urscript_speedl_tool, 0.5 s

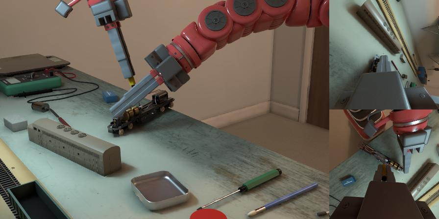R -77 190 798, 28 95 -13, -11 -11 -99, 10. L -92 240 711, -78 57 -27, -61 -78 12, 0. Camera 1140, -1 32 95, 100 3 0

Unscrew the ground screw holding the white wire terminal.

speedl(in_tool([-0.004, -0.003, 0.000, -0.02, 0.04, 0.56]), a=5) # right
rq_move(253) # right
speedl(in_tool([0.000, 0.000, 0.000, 0.00, 0.00, 0.00]), a=5) # left
rq_move(255) # left
